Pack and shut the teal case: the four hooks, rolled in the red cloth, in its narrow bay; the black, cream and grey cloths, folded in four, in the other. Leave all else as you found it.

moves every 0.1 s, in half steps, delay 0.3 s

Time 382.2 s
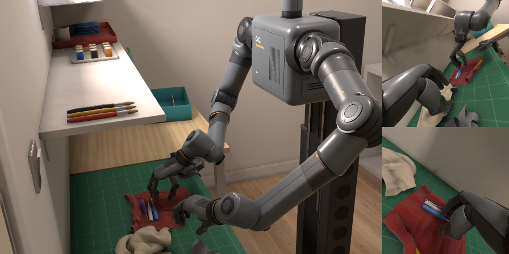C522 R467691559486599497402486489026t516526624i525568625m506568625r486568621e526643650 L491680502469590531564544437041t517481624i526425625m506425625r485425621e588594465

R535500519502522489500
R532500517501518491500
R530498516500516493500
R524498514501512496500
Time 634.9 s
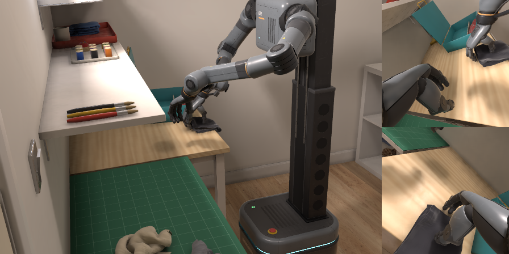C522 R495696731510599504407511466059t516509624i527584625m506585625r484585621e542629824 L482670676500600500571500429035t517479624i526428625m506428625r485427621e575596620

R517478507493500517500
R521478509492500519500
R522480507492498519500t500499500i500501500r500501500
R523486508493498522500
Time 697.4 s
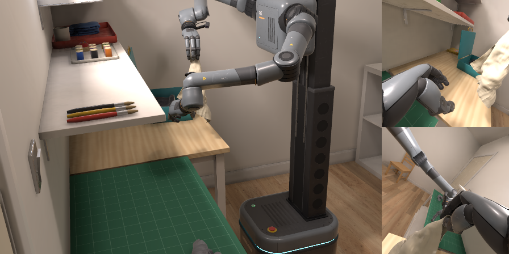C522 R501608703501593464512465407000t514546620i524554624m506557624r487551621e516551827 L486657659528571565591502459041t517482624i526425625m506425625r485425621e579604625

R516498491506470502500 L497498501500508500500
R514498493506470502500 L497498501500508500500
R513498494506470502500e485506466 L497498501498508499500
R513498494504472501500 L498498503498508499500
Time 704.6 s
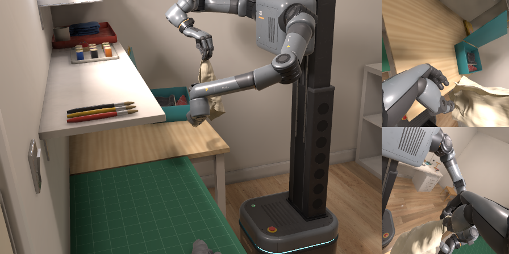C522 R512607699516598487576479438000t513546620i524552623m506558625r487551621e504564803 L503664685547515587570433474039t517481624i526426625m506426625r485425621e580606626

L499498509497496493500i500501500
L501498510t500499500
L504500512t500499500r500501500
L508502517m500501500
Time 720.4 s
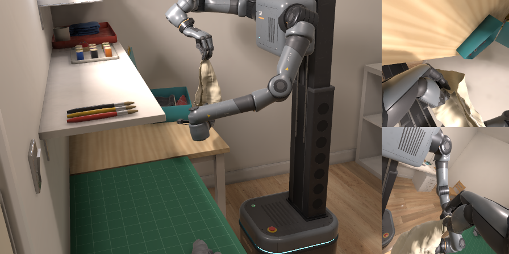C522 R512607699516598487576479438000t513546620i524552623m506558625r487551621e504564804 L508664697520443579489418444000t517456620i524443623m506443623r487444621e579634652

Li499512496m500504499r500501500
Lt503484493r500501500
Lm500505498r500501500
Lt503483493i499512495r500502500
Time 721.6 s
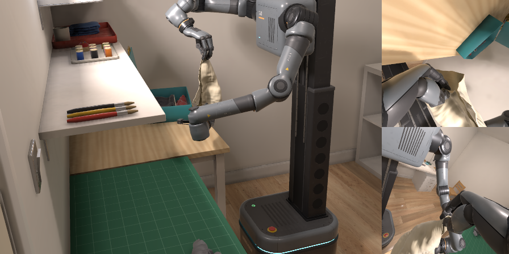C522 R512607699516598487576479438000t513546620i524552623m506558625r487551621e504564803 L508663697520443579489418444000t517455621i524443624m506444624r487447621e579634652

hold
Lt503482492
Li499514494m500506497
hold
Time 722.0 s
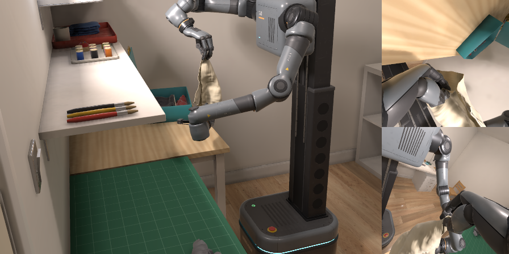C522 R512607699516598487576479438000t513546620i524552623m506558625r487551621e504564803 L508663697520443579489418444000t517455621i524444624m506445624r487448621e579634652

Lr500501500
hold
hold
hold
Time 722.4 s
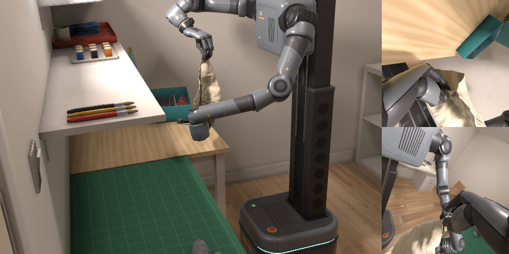C522 R512607699516598487576479438000t513546620i524552623m506558625r487551621e504564803 L508663697520443579489418444000t516455621i524444624m506445624r487448621e579634652

hold
hold
hold
hold
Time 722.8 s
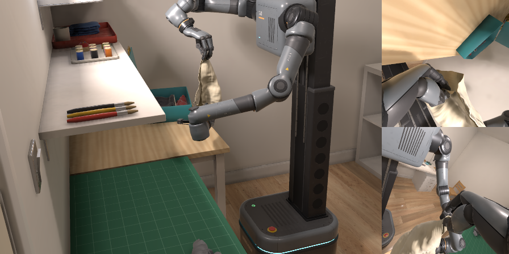C522 R512607699516598487576479438000t513546620i524552623m506558625r487551621e504564803 L508663697520443579489418444000t516455621i524444624m506445624r487449621e579634652

hold
hold
hold
hold
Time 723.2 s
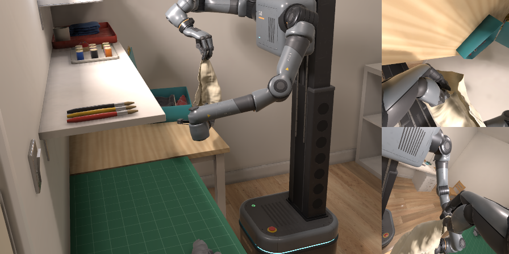C522 R512607699516598487576479438000t513546620i524552623m506558625r487551621e504564803 L508663697520443579489418444000t516455621i524444624m506445624r487449621e579634652

hold
R500500500500502500500 L501498496498498503500
L501498491497498508500
R503500499500504500500 L501496484496498509500
R504500498500506500500e503490507 L501494481494496513500
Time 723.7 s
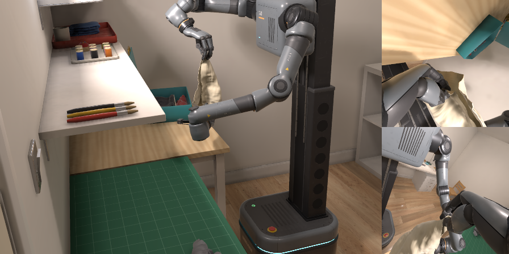C522 R512607699516598487576479438000t513546620i524552623m506558625r487551621e504564803 L508663697520443579489418444000t516455621i524444624m506445624r487449621e579634652

R504500498500506500500 L502494479493494514500
R506500499500506500500 L503494478493494517500
R506502499500506500500 L501492477492494519500
R506502499500506500500 L499492476491494521500
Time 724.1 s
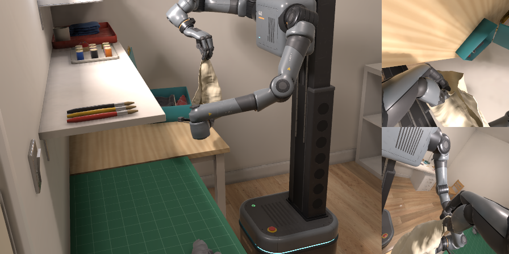C522 R512607699516598486574479436000t513546620i524552623m506558625r487551621e504563804 L508663694523447582497416446000t516455621i524444624m506445624r487449621e581633650

R504502498500508500500 L499492473490492522500
R504502498500508500500 L501490474490492522500
R506502499500508500500 L503490473490492522500
R507502497500508500500 L501490474490492522500
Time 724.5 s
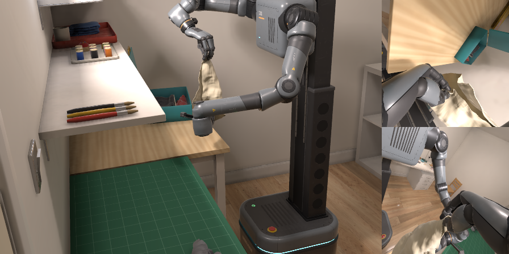C522 R513607698515598485571479433000t513546620i524552623m506558625r487551621e505562806 L508661689526456586511413452000t516455621i524444624m506445624r487449621e586633647

R507502497500508500500 L501492474491494521500
R505502496502508501500 L501492477493494522500
R505502496502508501500 L500492478494498523500
R507502497500508500500 L499492480494506523500
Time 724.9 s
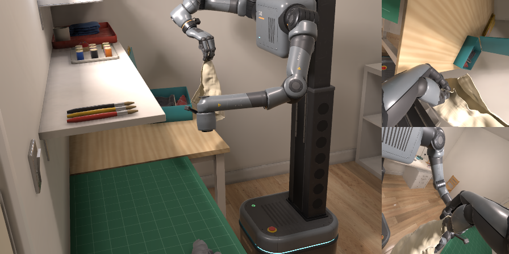C522 R514608698514598484566479428000t513546620i524552623m506558625r487551621e505561807 L508660683527468591529413461000t516455621i524444624m506445624r487449621e591632643

R507502497500508500500 L496492481494508523500
R507504497500508500500 L494494479496508521500
R508504496502508501500 L494492479494508523500
R509504494502508501500 L494492479493508524500
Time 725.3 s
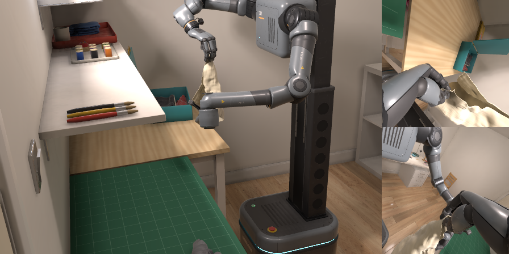C522 R515608697513598484562479424000t513546620i524553623m506558625r487551621e506560808 L509658678531478592544417465000t516455621i524444624m506445624r487449621e593632642

R509506494499508502500 L496492478495508526500
R509506494499508502500 L493492478496508524500
R508506496502510501500e503482499 L492492480494508523500
R508506496502510501500 L492492480493510524500
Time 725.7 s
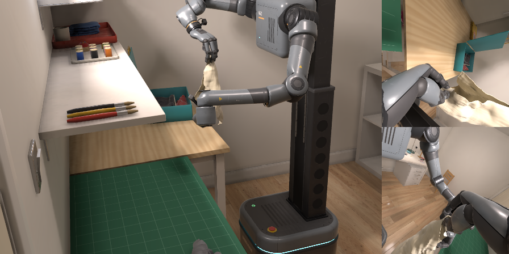C522 R517609696512598484557480420000t513546620i524553623m506558625r487551621e506559809 L508657674540488591556425466000t516455621i524444624m506445623r487449621e591630640

R510506492500510500500 L493492481495510526500
R510506492500510500500 L493492481495508526500
R512508493502510501500 L491490482494508527500
R510508492502510501500 L491490482494510527500
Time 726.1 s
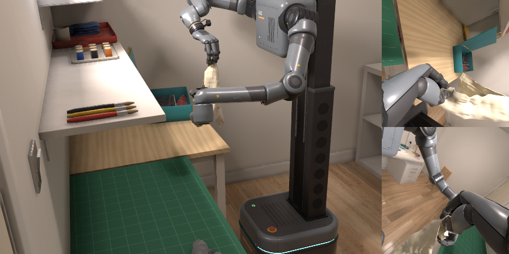C522 R519611695510598484552481417000t514546620i524553623m506558625r487551621e507556809 L506656669547500588567435464000t516455621i524444624m506445623r487449621e587627640

R510508492502510501500 L491490484495510526500
R510508492502510501500 L491492484495508526500
R511508491502510501500 L489490483494508527500
R511508491499510502500 L491490484494510527500
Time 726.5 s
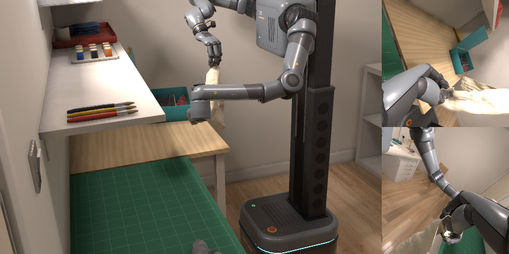C522 R521612693509598484545481413000t514546620i524553623m506558625r487551621e507553808 L505654664552514584576448462000t516455621i524444624m506444623r487449621e585626639

R508508491499510502500 L492488487494510527500
R508508491502510501500e507470483 L491488489494508527500
R511510488502510501500 L489488488494510527500
R512510486501512503500 L489488488494512527500
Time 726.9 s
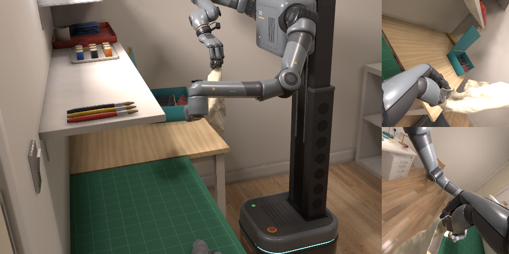C522 R523614691507598484539482409000t514546620i524553623m506558625r487551621e508549806 L503653661553529580583462458000t516454621i524444624m506444624r487449621e582624638

R510512485502512501500 L486486488494512527500
R510512485500512500500 L486486488493512529500
R508514481499514502500e509472468 L483486489493514529500
R511514481501514503500e502490472 L482484491493514529500
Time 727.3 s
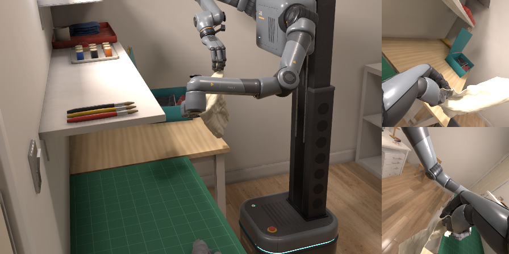C522 R526617688505599484531483407000t514546620i524553623m506558625r487551621e509542802 L500651658552544574586478453000t516454621i524444624m506444624r487449621e581623637

R515516481502512501500 L482484491493514529500
R515518481501512498500 L482484491493512529500
R512516482500514500500 L481484492493512529500
R511514481500512500500 L483484493493512529500
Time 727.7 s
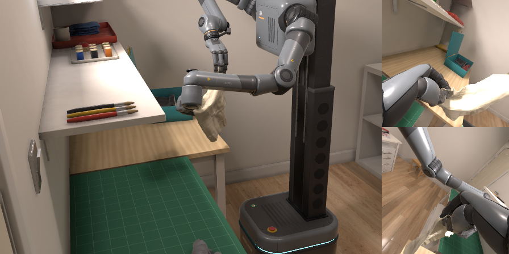C522 R528620685503599485523484404000t514546620i524554624m506558624r487551621e511537795 L496648655547559566583494445000t516454621i524444624m506444624r487449621e577620637

R509514482500510500500 L486484496494512527500
R512514482500510500500 L486484496494512527500
R511514483502510501500i499488495 L488486497494512527500
R509512487502508501500 L491486499493512524500
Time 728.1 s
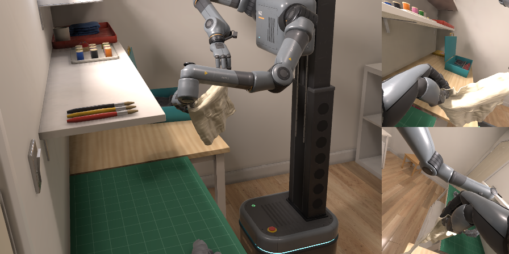C522 R531624680502599486514485402000t514546620i524554624m506557624r487551621e506548793 L492645653539572558578509437000t516454621i524444624m506444624r487449621e575618637

R508510488500506500500 L493486503490506522500
R508510488497506501500 L493486503487500520500
R508510488499506502500 L495486504486498522500
R508510488500506500500 L496484507484498523500
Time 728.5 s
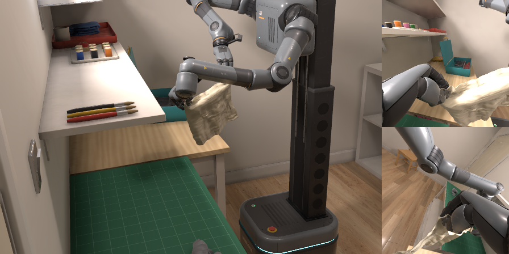C522 R533627677501599487507487401000t514546620i524554624m506557624r487551621e504555789 L489642652528582551568520430000t516454621i524444624m506444624r487449621e574617637

R505510489500506500500 L496486507486498522500
R507510490500504500500 L494488508487500520500
R506510492500504500500 L494488508487500520500e522504493
R506510492500504500500 L496488509487498520500
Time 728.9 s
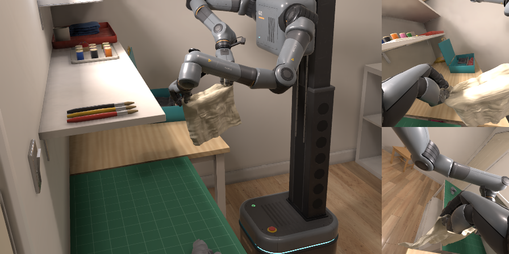C522 R535629674500599486502486401000t514546620i524554624m506557624r487551621e504560787 L487639652513590541565523428000t516454621i524444624m506444624r487449621e578619636

R506508492500504500500 L496488509488498518500
R506506492 L497490508489498517500
R507506493500502500500 L497492508490500515500
R506506494 L497492508491500513500
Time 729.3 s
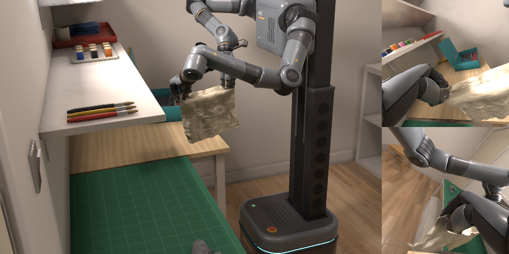C522 R536631672499599486499486401000t514546620i524554624m506557624r487551621e503563784 L486637654499595531562525426000t516454621i524444624m506444624r487449621e583621635

R502504497498502499500 L498494506492498512500
R504502498 L498494506494500508500
hold
hold
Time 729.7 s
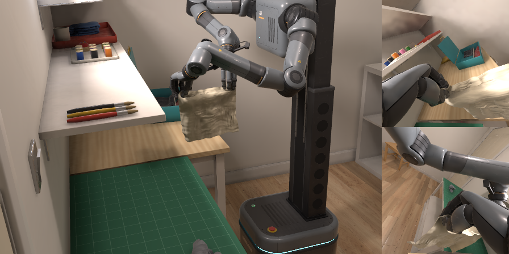C522 R536633670499599486497486401000t514546620i524554624m506557624r487551621e503565782 L485635655488597523560526424000t516453621i524444624m506444624r487449621e586622635

hold
hold
hold
hold
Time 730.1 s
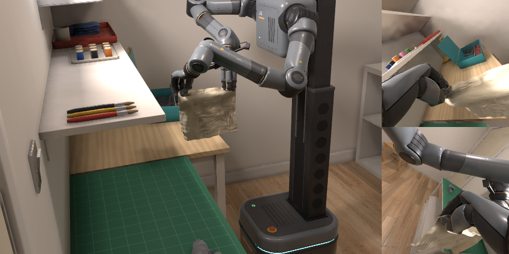C522 R537633670499599485496485401000t514546620i524554624m506557624r487551621e503566782 L484634656484597520559526423000t516453621i524444624m506444624r487449621e587623635

hold
hold
hold
R501506506 L497506505
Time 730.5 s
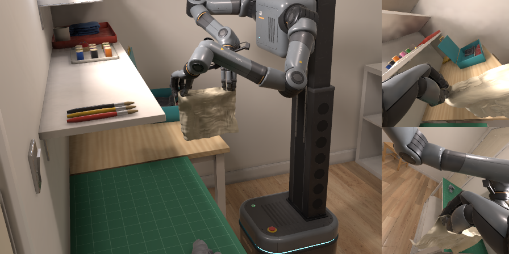C522 R536633670499599485496485401000t514546620i524554624m506557624r487551621e503566782 L484634656484597520559526423000t516453621i524444624m506444624r487449621e587623635

R499514509 L494512508
R497518515 L491518513
R495522518 L491520518
R494526523501500498500 L488524521
R493528524 L487526523
R495530526 L489528524
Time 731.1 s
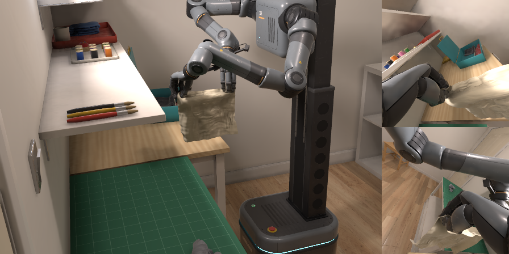C522 R536635671499599485496485401000t514546620i524554624m506557624r487551621e503568784 L484636657484597520559526423000t516453621i524444624m506444624r487449621e587624635

R494530527 L488528525
R493530529 L487528527
R496530528 L487526527
R496528528 L488524525
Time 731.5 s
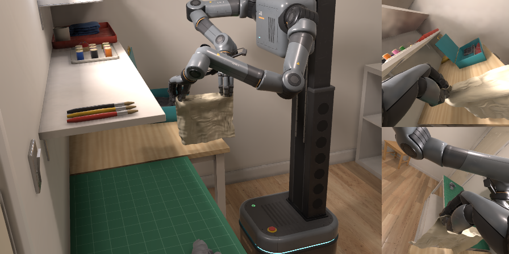C522 R533641676499599486496486401000t514546620i524554624m506557624r487551621e503573788 L481642662485597520559526423000t516453621i524444624m506444624r487449621e586626638

R496524528 L489522524
R495522526 L489518524
R498520525 L491518525
R497518527 L489516524
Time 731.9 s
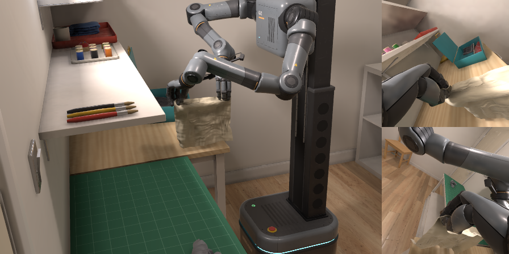C522 R531647681499599486496485401000t514546620i524554624m506557624r487551621e503577794 L479648668485597520559525423000t516453621i524444624m506445623r487449621e585628641

R497516527 L491516525
R498516528501500498500e503502524 L491514525
R498516528501502498500e504502519 L491514525
R498516528 L491514525
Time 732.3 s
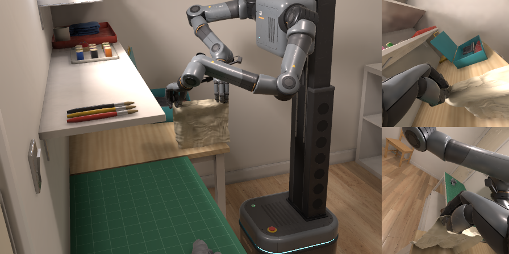C522 R529652687499599486496485401000t514546620i524554624m506557624r487551621e504580800 L477652673485597520559525423000t516453621i524444624m506445623r487449621e583629643

R498516528 L491514525
R498516528500502500500 L491512525
R498514528 L489512527
R499514531501502498500 L489512527
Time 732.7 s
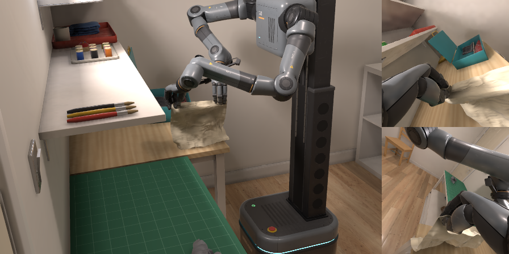C522 R528655692499599486494486401000t514546620i524554624m506557624r487551621e505581805 L475655679485597520559525423000t516453621i524444624m506445623r487449621e582630646

R499514531 L489512527
R497514529 L489512527
R499514531501502498500 L489512527
R498514532 L489512527
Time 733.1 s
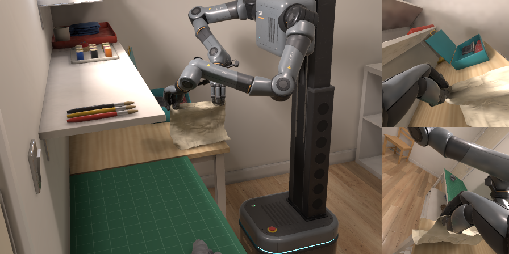C522 R526658698498599486493486401000t514546620i524554624m506557624r487551621e506583811 L473658685485597520559525423000t516453621i524444624m506445623r487449621e580631648

R498514532501502498500 L489510527
R499514531499502497500 L490510529m500506498
R499512531499502497500 L490512529
R498512532501504498500 L488512528
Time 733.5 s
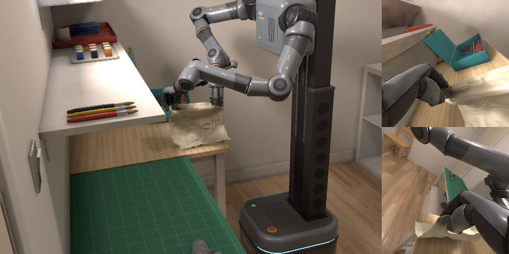C522 R524661704498599486491486401000t514546620i524554624m506557624r487551621e509584817 L472661691485597520559525423000t517453621i524444624m506445623r487449621e578632651

R498514532 L490510529t503483492
R498514532500502500500 L490510529
R498514532500504500500 L490512529
R496514531 L490514529m500506497
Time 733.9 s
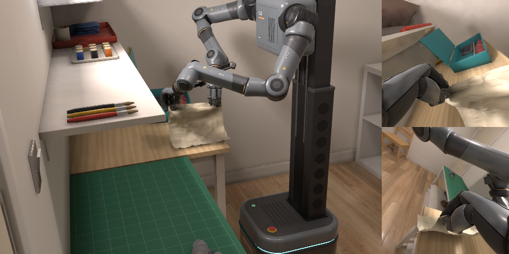C522 R522664711498599486489486402000t514546620i524554624m506557624r487551621e512585823 L470664697485597520559525423000t516454621i524444624m506446624r487449621e576633654

R496514531499502497500 L490514529
R498516532 L488516528
R498518532501504498500 L490516529
R497522534 L490518529
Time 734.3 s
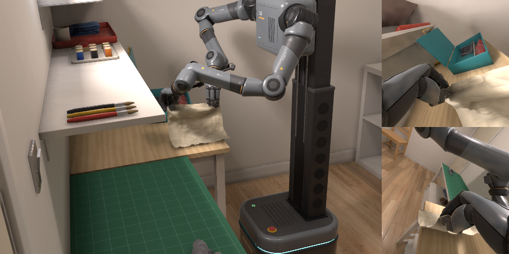C522 R521666717497599486487486402000t514546620i524555624m506557624r487551621e515587829 L468666704485597520559525423000t516453621i524444624m506446624r487449621e574634658

R497522534500504500500 L489520531
R497524534 L489522531
R495526535501502498500 L489522531
R495526535499504497500 L489524531
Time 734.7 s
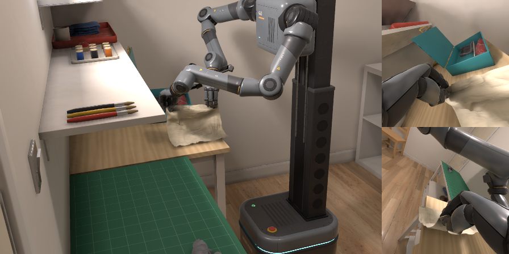C522 R519670724497599486484486402000t514546620i524555624m506557624r487551621e519588835 L466670711485597520559525423000t516453621i524444624m506446624r487449621e572634661

R497526534 L488526533e486496517
R498526535501504498500 L488526533e483490508
R497526534501504498500 L489524531e483490508
R496526531 L488524528e484490506
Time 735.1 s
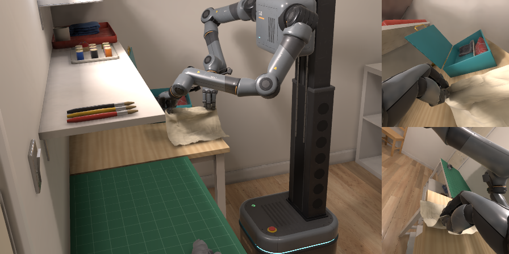C522 R517675731497599486481486403000t514546620i524555624m506557624r487551621e524590840 L464675718485597520559525423000t516453621i524444624m506446624r487449621e570634666

R499526531500502500500 L489524527e482486502
R497524529500504500500 L491522525e481484499
R499522526499504497500 L492520523e480484501
R501520524 L492518519e486490507
